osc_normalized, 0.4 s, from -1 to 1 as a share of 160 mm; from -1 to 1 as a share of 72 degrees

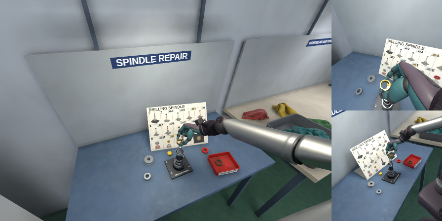R 492 126 248, -24 52 -82, 91 42 0, 18, tips 16 22 125, 15 66 125, 7 45 63, -10 43 56, -22 42 51. Base. Camera 29 160 765, 81 7 -58, 8 -100 0

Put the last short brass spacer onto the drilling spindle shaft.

[0.026, -0.018, -0.037, 0.000, 0.001, -0.011, 0.93, 0.005, 0.001, -0.004, 0.000, 0.000, 0.000, 0.000, 0.000, 0.000, 0.002, 0.001, 0.007, 0.000, 0.000, 0.000, 0.000, 0.000, 0.000]
